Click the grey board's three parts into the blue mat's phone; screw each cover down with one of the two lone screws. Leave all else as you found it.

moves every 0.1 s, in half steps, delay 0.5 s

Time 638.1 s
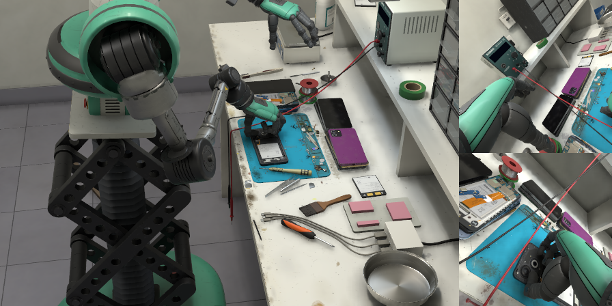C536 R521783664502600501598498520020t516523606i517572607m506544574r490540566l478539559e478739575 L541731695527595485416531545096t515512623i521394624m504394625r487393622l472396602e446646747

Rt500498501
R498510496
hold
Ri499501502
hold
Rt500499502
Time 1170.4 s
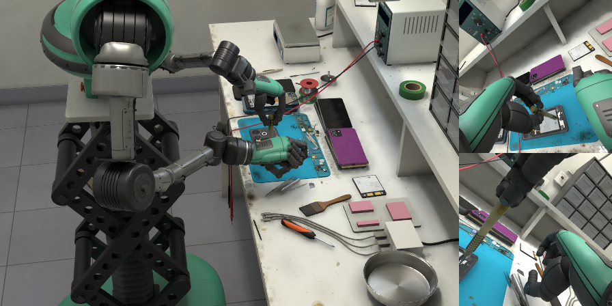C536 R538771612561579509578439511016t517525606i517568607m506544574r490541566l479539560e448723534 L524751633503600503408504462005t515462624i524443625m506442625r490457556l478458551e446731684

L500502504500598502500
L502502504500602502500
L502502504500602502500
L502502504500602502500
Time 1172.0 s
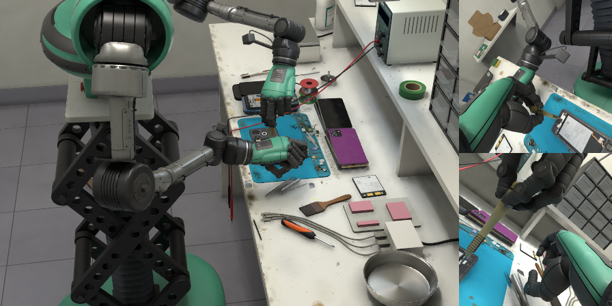C536 R538771612561579509578439511016t517525606i517568607m506544574r490541566l479539560e448723534 L525751634501600497551502586005t515462624i524443625m506442625r490457556l478458551e480707712

L500502500502602500500
L500502498502602500500
L500502498502592500500
L500502500502572500500
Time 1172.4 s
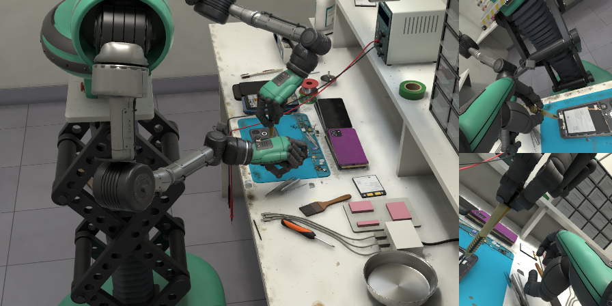C536 R538771612561579509578439511016t517525606i517568607m506544574r490541566l479539560e448723534 L525751633499600497596502527005t515462624i524443625m506442625r490457556l478458551e493701696

L498502502502546500500
L498502500502520500500
hold
hold
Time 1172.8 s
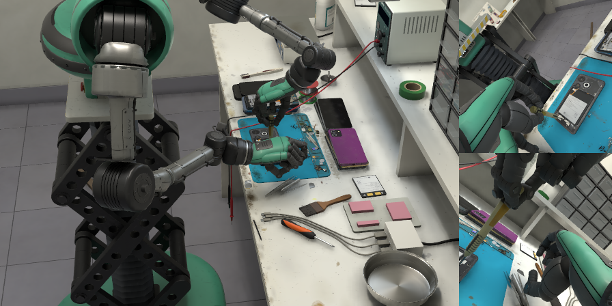C536 R538771612561579509578439511016t517525606i517568607m506544574r490541566l479539560e448723534 L525751633497600498590502457005t515462624i524443625m506442625r490457556l478458551e501693686

L500500500500500500500t500491497m500504498
L500498500
L500496502502496500500e506486502
L500496504502476500500e510476508
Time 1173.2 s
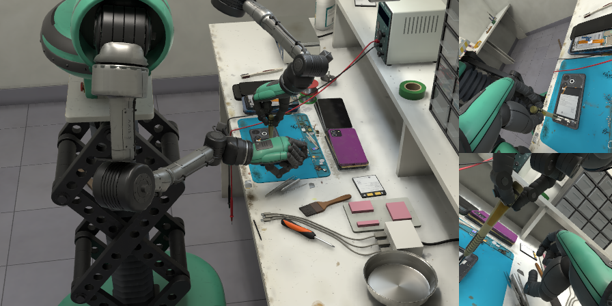C536 R538771612561579509578439511016t517525606i517568607m506544574r490541566l479539560e448723534 L525751633497600500579502439005t515462624i524443625m506442625r490457556l478458551e503689684

L502498502500454500500e509472520
L502498504498428500500e506470536
L500498504498408500500e495484556
L500498506498400500500
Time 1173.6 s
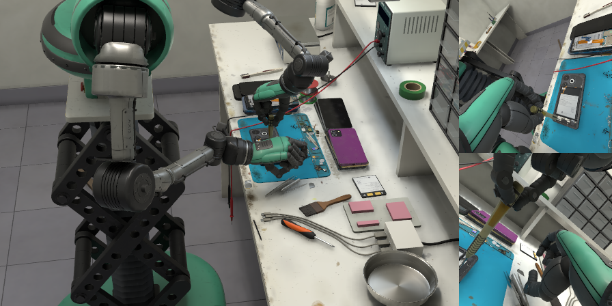C536 R538771612561579509578439511016t517525606i517568607m506544574r490541566l479539560e448723534 L525751633497600500580502440005t514462624i524443625m506442625r490457556l478458551e503688684

L498500504498398500500
L498498504498398500500
L498498504500398500500
L498498504500398500500
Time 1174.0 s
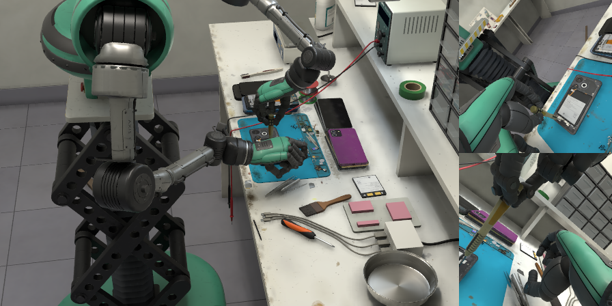C536 R538771612561579509578439511016t517525606i517568607m506544574r490541566l479539560e448723534 L525750634498600499599502485005t514462624i524443625m506442625r490457556l478458551e504683692

L498500502498398498500
L498500502498398498500e440498581
L496498502498398498500
L496498500498400498500t501490497
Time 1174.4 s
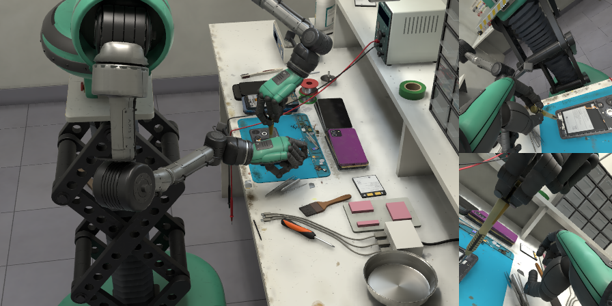C536 R538771612561579509578439511016t517525606i517568607m506544574r490541566l479539560e448723534 L525750635499600498583502556005t514462624i524443625m506442625r490457556l478458551e496687709

L494498498496402498500e442512541
L496498496496404498500e433552521
L496498496498404498500e428580499
L498500498500400498500
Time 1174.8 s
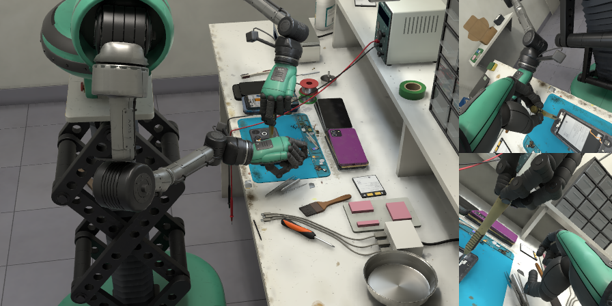C536 R538771612561579509578439511016t517525606i517568607m506544574r490541566l479539560e448723534 L525750635501600499521501598005t514462624i524443625m506442625r490457556l478458551e484687725

L502498498500398498500
L504500498500396498500
L502500496502396498500
L502498496502396498500
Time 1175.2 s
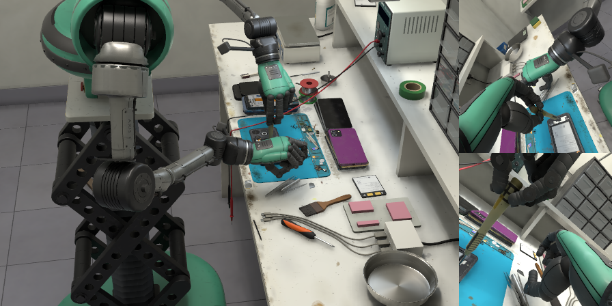C536 R538771612561579509578439511016t517525606i517568607m506544574r490541566l479539560e448723534 L523751635501600499452502588005t514462624i524443625m506442625r490457556l478458551e471696730

L502498496502398498500
L502498498502412498500
L500498498502430498500
L500500500502458498500e508514454
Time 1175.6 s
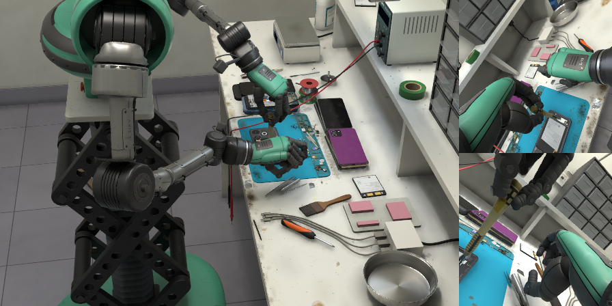C536 R538771612561579509578439511016t517525606i517568607m506544574r490541566l479539560e448723534 L524751634501600500405501531005t514462624i524443625m506442625r490457556l478458551e465711720

L500500500502484500500
hold
L500498502502500500500
hold
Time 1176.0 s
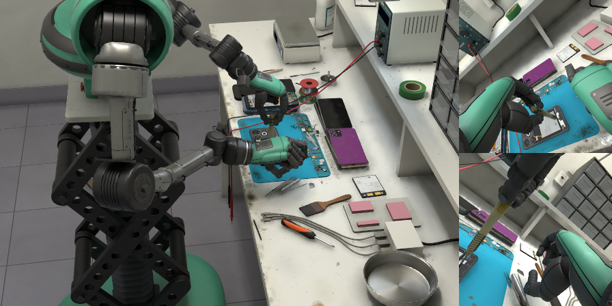C536 R538771612561579509578439511016t517525606i517568607m506544574r490541566l479539560e448723534 L524751634501600501405502468005t514462624i524443625m506442625r490457556l478458551e465721702

hold
L498500500
hold
L498498500
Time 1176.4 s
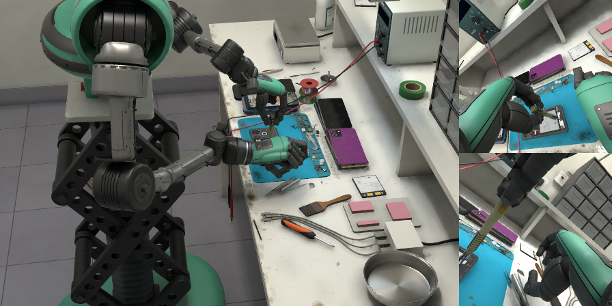C536 R538771612561579509578439511016t517525606i517568607m506544574r490541566l479539560e448723534 L524751634501600502408502462005t514462624i524443625m506442625r490457556l478458551e466722700

hold
hold
L500500500
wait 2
L500502498
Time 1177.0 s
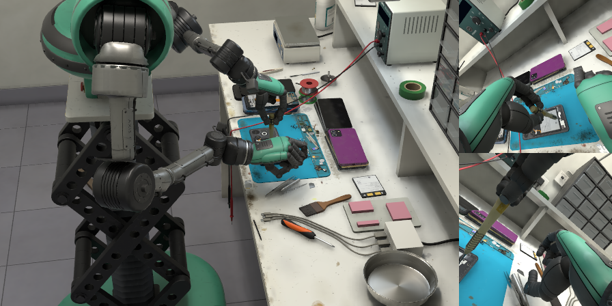C536 R538771612561579509578439511016t517525606i517568607m506544574r490541566l479539560e448723534 L524751634502600503408502462005t514462624i524443625m506442625r490457556l478458551e466722700

hold
L498500498
hold
hold
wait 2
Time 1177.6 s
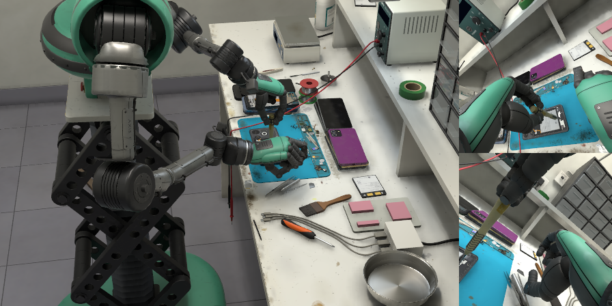C536 R538771612561579509578439511016t517525606i517568607m506544574r490541566l479539560e448723534 L524751633502600502408502462005t514462624i524443625m506442625r490457556l478458551e466722700

hold
L500500500t502491497
hold
L500502500
hold
L500500500
Lt502490497
hold
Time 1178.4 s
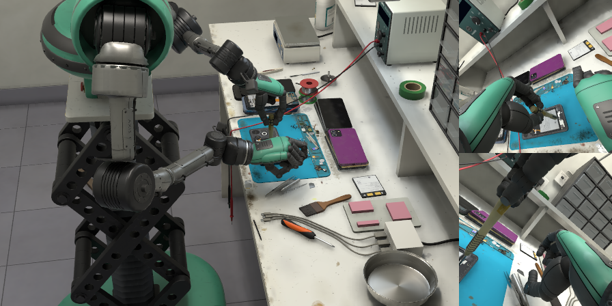C536 R538771612561579509578439511016t517525606i517568607m506544574r490541566l479539560e448723534 L524751633502600503408502462005t515462624i524443625m506442625r490457556l478458551e466722699

hold
hold
hold
hold
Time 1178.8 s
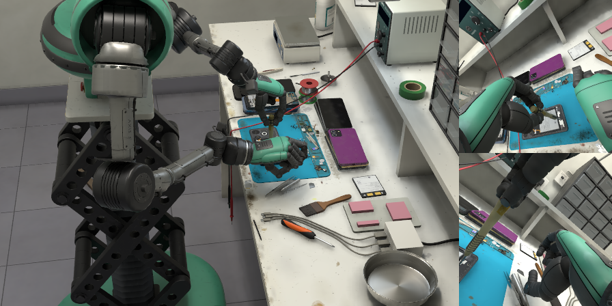C536 R538771612561579509578439511016t517525606i517568607m506544574r490541566l479539560e448723534 L524751633502600503408502462005t515462624i524443625m506442624r490457556l478458551e466722699

hold
hold
hold
hold
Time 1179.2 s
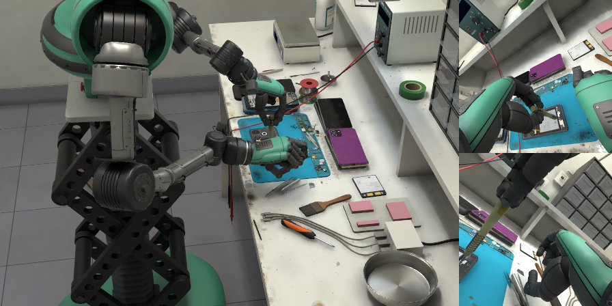C536 R538771612561579509578439511016t517525606i517568607m506544574r490541566l479539560e448723534 L524751633502600503408502462005t515462624i524443625m506442624r490457556l478458551e466722699

hold
hold
hold
hold
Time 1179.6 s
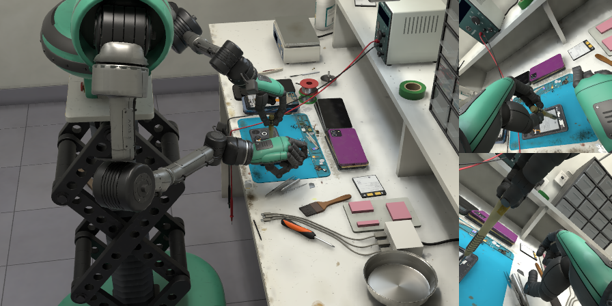C536 R538771612561579509578439511016t517525606i517568607m506544574r490541566l479539560e448723534 L524751633502600503408502462005t515462624i524443625m506442624r490457556l478458551e466722699

hold
Lt500490497
hold
hold
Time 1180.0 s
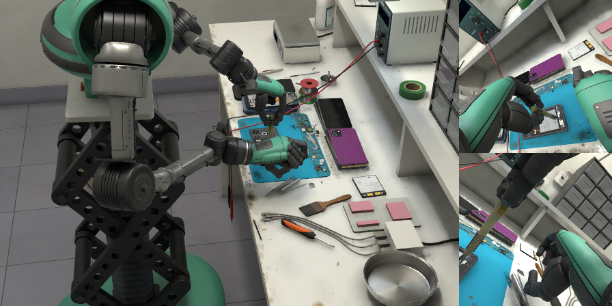C536 R538771612561579509578439511016t517525606i517568607m506544574r490541566l479539560e448723534 L524751633502600503408502462005t515462624i524443625m506442624r490457556l478458551e466722699

hold
hold
hold
L500498500
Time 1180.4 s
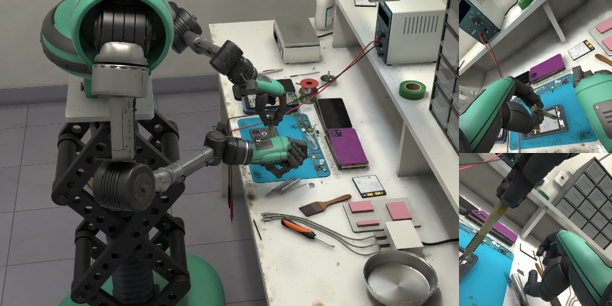C536 R538771612561579509578439511016t517525606i517568607m506544574r490541566l479539560e448723534 L524751633502600503408502462005t515462624i524443625m506442624r490457556l478458551e466722699

hold
hold
L500498500
hold
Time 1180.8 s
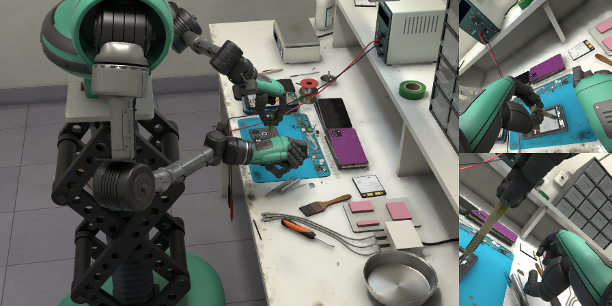C536 R538771612561579509578439511016t517525606i517568607m506544574r490541566l479539560e448723534 L524751633502600503408502462005t515462624i524443625m506442624r490457556l478458551e466722699

hold
hold
Lt501491497i499505498
hold
hold
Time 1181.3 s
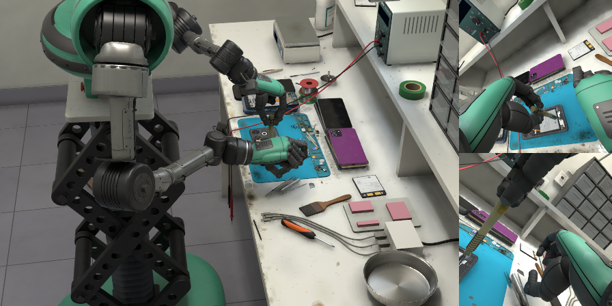C536 R538771612561579509578439511016t517525606i517568607m506544574r490541566l479539560e448723534 L524751633502600503408502462005t515462624i524443625m506442624r490457556l478458551e466722699

L500500500
L500502500t501490497
Li498506498
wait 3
L500500500
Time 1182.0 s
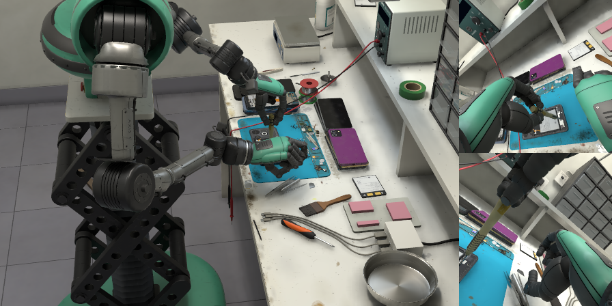C536 R538771612561579509578439511016t517525606i517568607m506544574r490541566l479539560e448723534 L524751633502600502408502462005t515462624i524443625m506442624r490457556l478458551e466722699

hold
hold
L500498500
L500496500
hold
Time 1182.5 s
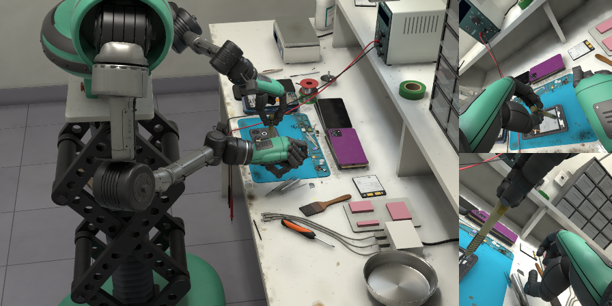C536 R538771612561579509578439511016t517525606i517568607m506544574r490541566l479539560e448723534 L524751633502600503408502462005t515462624i523443625m506442624r490457556l478458551e466722699

hold
hold
hold
L498500498
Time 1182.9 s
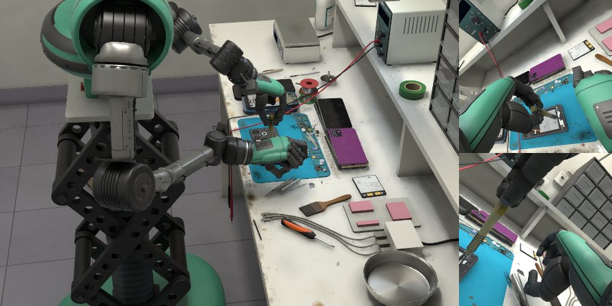C536 R538771612561579509578439511016t517525606i517568607m506544574r490541566l479539560e448723534 L524751633501600503408502462005t515462624i523443625m506442624r490457556l478458551e466722699

hold
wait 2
L500498502
hold
L498498502
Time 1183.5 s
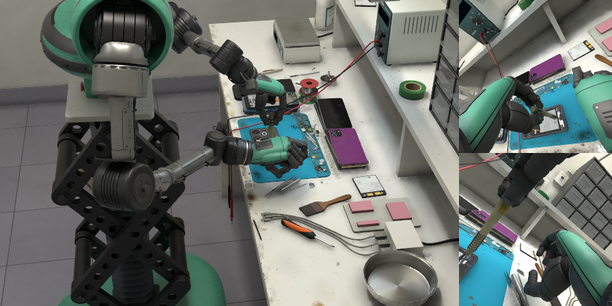C536 R538771612561579509578439511016t517525606i517568607m506544574r490541566l479539560e448723534 L524751633502600503408502462005t515462624i523443625m506442624r490457556l478458551e466722699

hold
L500500500
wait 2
Li499505499
hold
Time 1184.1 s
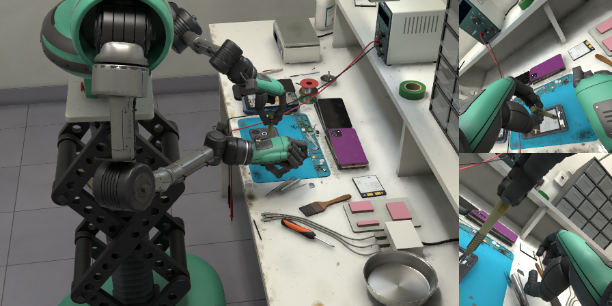C536 R538771612561579509578439511016t517525606i517568607m506544574r490541566l479539560e448723534 L524751633502600503408502462005t515462624i523443625m506442624r490457556l478458551e466722699

hold
L500500500
Lt501492497m500504499
Li499505498m500503499
L500502500t501493498
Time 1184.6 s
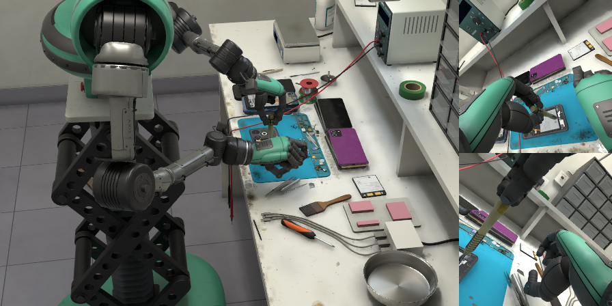C536 R538771612561579509578439511016t517525606i517568607m506544574r490541566l479539560e448723534 L524751633502600503408502462005t515462624i523442626m506442625r490457556l478458551e466722699

Li499504498
Lt501492497m500504498
Lt501491497i499505498
Lt501490497
L500500500t501489497i499506498m499505498
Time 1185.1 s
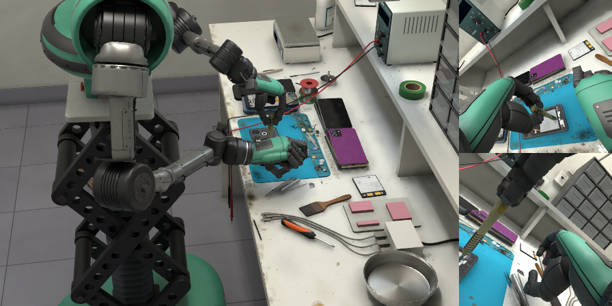C536 R538771612561579509578439511016t517525606i517568607m506544574r490541566l479539560e448723534 L524751633502600502408502462005t515462624i523443626m506442625r490457556l478458551e466722699

hold
Lt501489496
Lm500505498
L500500500t501490497
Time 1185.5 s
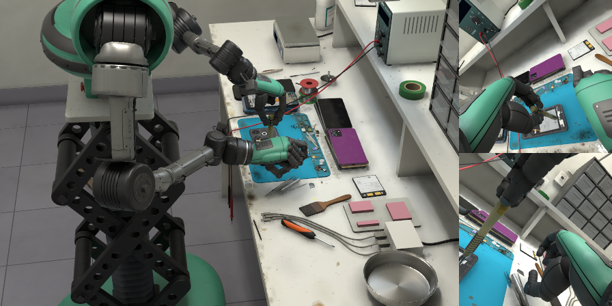C536 R538771612561579509578439511016t517525606i517568607m506544574r490541566l479539560e448723534 L524751633502600503408502462005t515462624i523442625m507442625r490457556l478458551e466722699

hold
hold
hold
Lt501491497
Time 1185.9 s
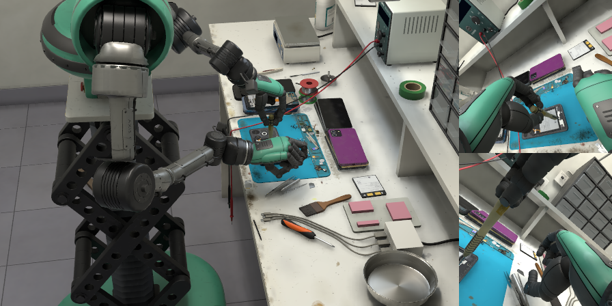C536 R538771612561579509578439511016t517525606i517568607m506544574r490541566l479539560e448723534 L524751633502600503408502462005t515462624i524442625m506442625r490457556l478458551e466722699

L500500500i499505498m500504498
Lt501492497
hold
hold
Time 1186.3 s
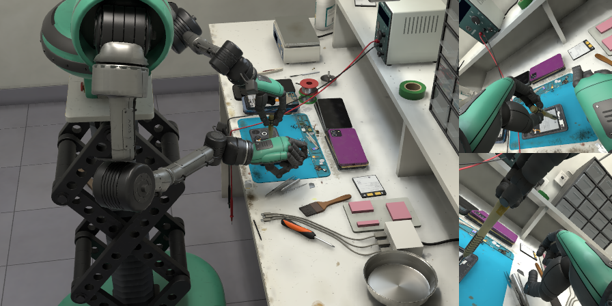C536 R538771612561579509578439511016t517525606i517568607m506544574r490541566l479539560e448723534 L524751633502600503408502462005t515462624i524442625m506442625r490457556l478458551e466722699

Lt501489496i499506498
L500498500m500505498
L500496500
hold
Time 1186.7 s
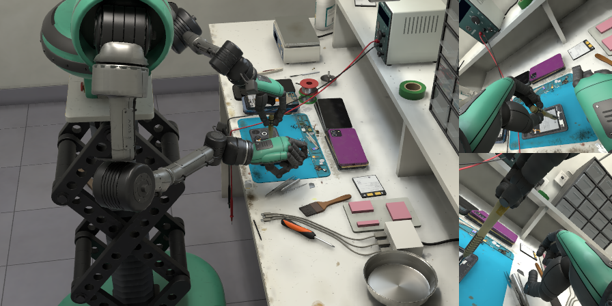C536 R538771612561579509578439511016t517525606i517568607m506544574r490541566l479539560e448723534 L524751633502600503408502462005t515462624i524442625m506442625r490457556l478458551e466722699

L500496500
hold
hold
L500500500
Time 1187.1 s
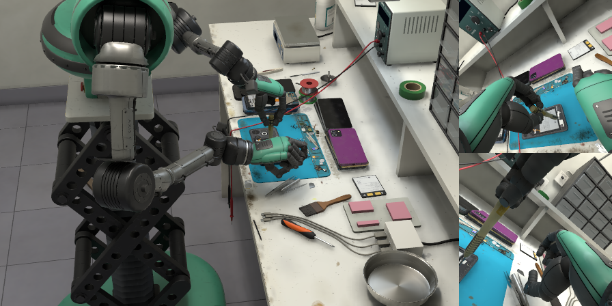C536 R538771612561579509578439511016t517525606i517568607m506544574r490541566l479539560e448723534 L524751633501600503408502462005t515462624i524443625m506442625r490457556l478458551e466722699

hold
hold
L502500502
hold
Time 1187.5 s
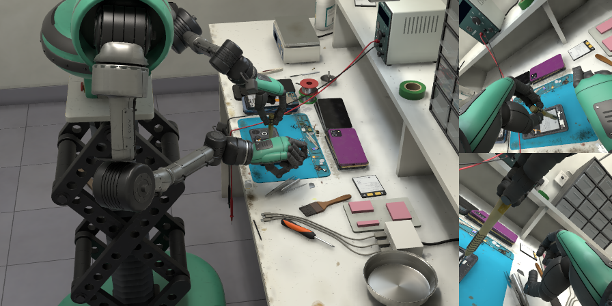C536 R538771612561579509578439511016t517525606i517568607m506544574r490541566l479539560e448723534 L524751633502600503408502462005t515462624i524443625m506442625r490457556l478458551e466722699

L502500502
hold
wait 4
L500500500
hold
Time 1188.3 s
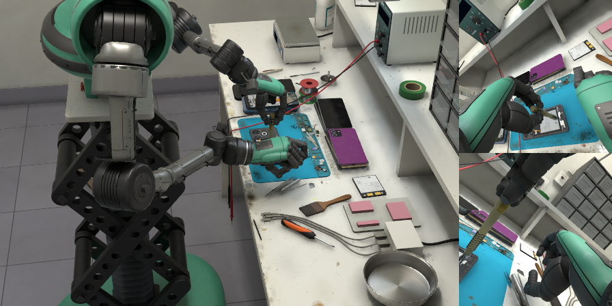C536 R538771612561579509578439511016t517525606i517568607m506544574r490541566l479539560e448723534 L524751634502600503408502462005t515462624i524443625m506442625r490457556l478458551e466722700

L500502500
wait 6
L500500500500504500500
L500502500500516500500
L500502500500528500500
L500502502500542500500
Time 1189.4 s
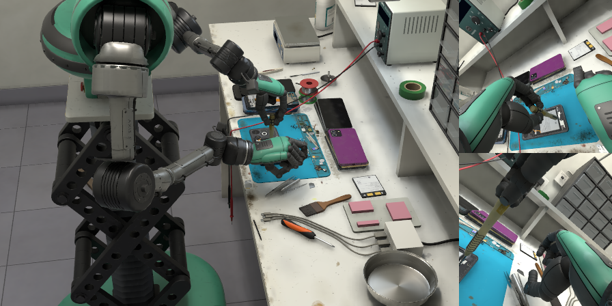C536 R538771612561579509578439511016t517525606i517568607m506544574r490541566l479539560e448723534 L524751634502600503408502462005t515462624i524443625m506442625r490457556l478458551e466722700

L500500502500550500500
L498500502500552500500
L500500502500552500500
L500502502500552500500
L500502502498554502500
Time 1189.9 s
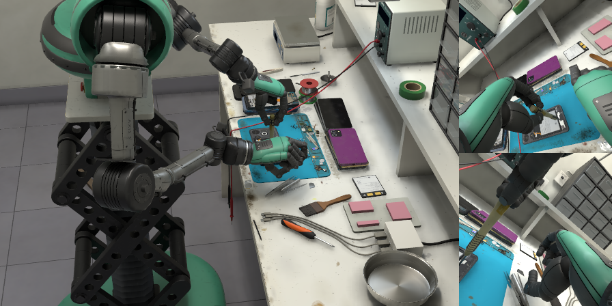C536 R538771612561579509578439511016t517525606i517568607m506544574r490541566l479539560e448723534 L524751634502600502403502476005t515462624i524443625m506442625r490457556l478458551e465720706

L500502502498554502500
L500502502500552500500
L502502502500552500500
L502502502500552500500
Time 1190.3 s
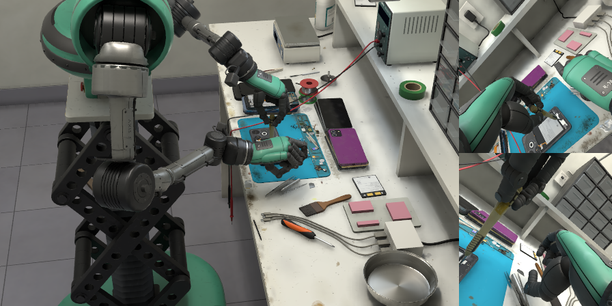C536 R538771612561579509578439511016t517525606i517568607m506544574r490541566l479539560e448723534 L524751634503600502401503515005t515462624i524443625m506442625r490457556l478458551e465714716

L502502502500552500500
L500502502500548502500
L502502502498540502500
L502502500498528500500
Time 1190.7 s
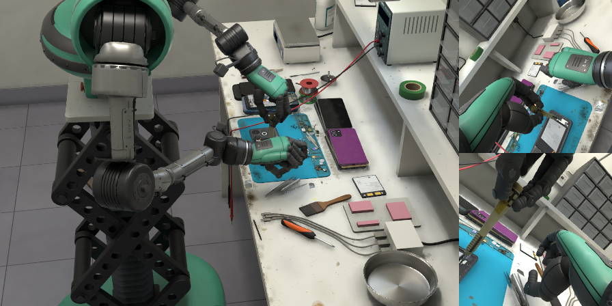C536 R538771612561579509578439511016t517525606i517568607m506544574r490541566l479539560e448723534 L524751634503600501414503552005t515462624i524443625m506442625r490457556l478458551e465707725

L500502500500514500500
L500502500
hold
hold
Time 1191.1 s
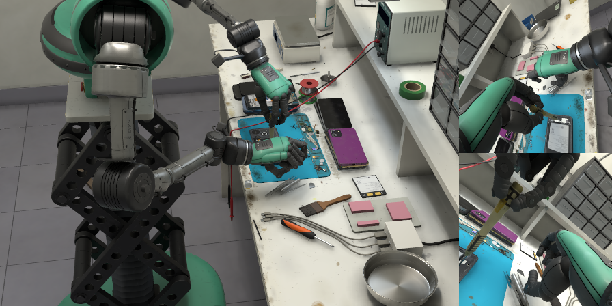C536 R538771612561579509578439511016t517525606i517568607m506544574r490541566l479539560e448723534 L524751634503600499439502579005t515462624i524443625m506442625r490457556l478458551e468700729

hold
hold
hold
hold
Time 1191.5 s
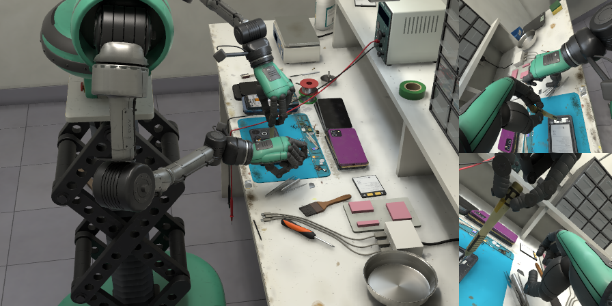C536 R538771612561579509578439511016t517525606i517568607m506544574r490541566l479539560e448723534 L524751634503600498447503585005t515462624i524443625m506442625r490457556l478458551e469699729

hold
hold
hold
hold
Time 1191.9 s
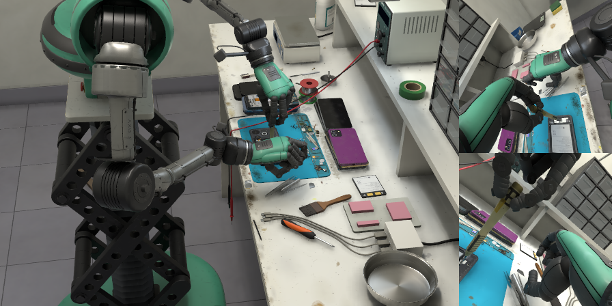C536 R538771612561579509578439511016t517525606i517568607m506544574r490541566l479539560e448723534 L524751634503600498447503585005t515462624i524443625m506442625r490457556l478458551e469699729

hold
hold
hold
hold
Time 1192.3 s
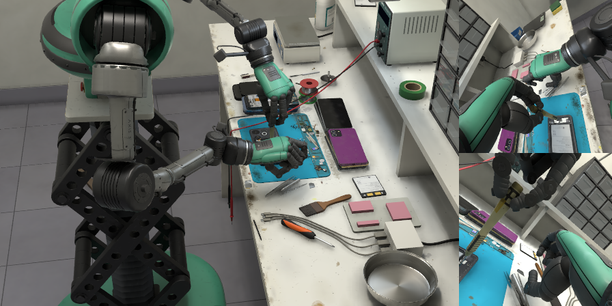C536 R538771612561579509578439511016t517525606i517568607m506544574r490541566l479539560e448723534 L524751634503600498447503585005t515462624i524443625m506442625r490457556l478458551e469699729

L500502500500500500500
L500504500500510500500
L500504500500522500500
L500504502502536502500
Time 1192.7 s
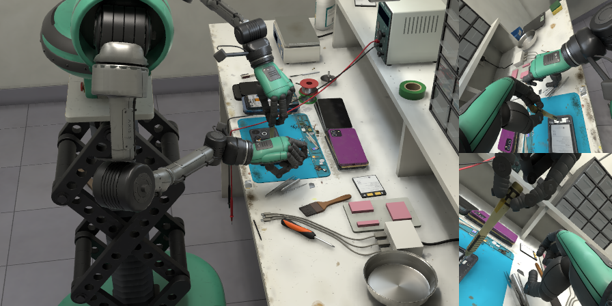C536 R538771612561579509578439511016t517525606i517568607m506544574r490541566l479539560e448723534 L524751634503600498447503585005t515462624i524443625m506442625r490457556l478458551e469699729

L500504502502548502500
L502504500500554500500
L502504500500554500500
L500504500502554502500
